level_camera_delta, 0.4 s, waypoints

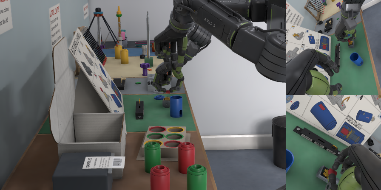R 73 440 1542, 0 100 0, -99 0 13, 3, tips 18 34 106, 19 58 108, 7 45 65, -10 42 57, -22 41 52. L 84 301 1327, -1 100 1, 41 1 -91, 23, tips 15 -28 125, 24 -65 126, 6 -66 125, -10 -40 66, -21 -39 59. Base. Camera 486, -1 28 96, 100 2 0

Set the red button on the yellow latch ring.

R497511494500498501497t500504498i501496498m500500500r500500500l501499501 L501500501t501501500i500500500m500500500r500500500l500500500 B500500500
